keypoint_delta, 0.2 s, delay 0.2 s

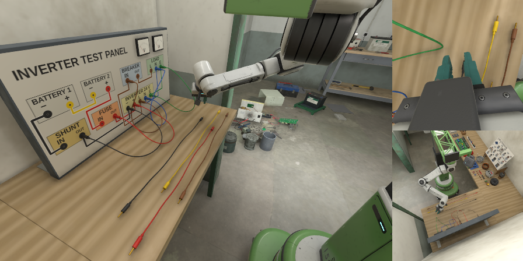R 46 401 851, 3 82 58, 100 0 -5, 24. Base. Camera 518, 3 57 82, 100 -5 0

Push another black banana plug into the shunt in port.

R488544491539501505534501481
